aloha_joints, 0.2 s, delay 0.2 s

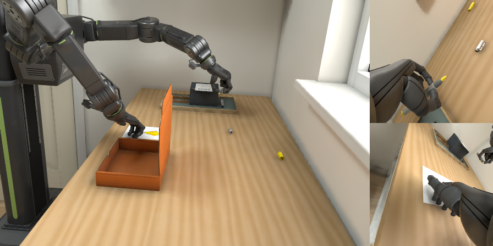R joints -36 130 -6 125 23 10 59, 389 -266 -1, 1 1 -100, 50 86 2, 0, tips 54 80 67, 19 67 89, 4 71 93, -11 66 89, -27 58 76. L joints 96 10 -103 61 65 -54 44, 701 20 98, 13 12 -98, -96 28 -9, 3, tips 15 -27 90, 17 -48 92, 6 -38 53, -9 -36 47, -18 -35 43. Torso joints 575. Base. Camera 626 -1259 443, -5 94 -35, 100 7 5
[1.670, 0.180, -1.796, 1.060, 1.140, -0.943, 0.773, 0.04, 0.015, -0.027, 0.090, 0.017, -0.048, 0.092, 0.006, -0.038, 0.053, -0.009, -0.036, 0.047, -0.018, -0.035, 0.043, -0.626, 2.268, -0.112, 2.177, 0.397, 0.183, 1.031, 0.00, 0.054, 0.080, 0.067, 0.019, 0.067, 0.089, 0.004, 0.071, 0.093, -0.011, 0.066, 0.089, -0.027, 0.058, 0.076, 0.575, 0.000, 0.000, 0.000]

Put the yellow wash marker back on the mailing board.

[1.622, 0.254, -1.761, 0.829, 1.276, -0.945, 0.647, 0.00, 0.016, -0.035, 0.087, 0.016, -0.040, 0.088, 0.006, -0.038, 0.053, -0.009, -0.035, 0.047, -0.018, -0.035, 0.043, -0.649, 2.278, -0.102, 2.169, 0.399, 0.180, 1.035, 0.00, 0.055, 0.080, 0.066, 0.019, 0.067, 0.089, 0.004, 0.077, 0.097, -0.011, 0.066, 0.089, -0.027, 0.057, 0.077, 0.574, 0.000, 0.000, 0.000]
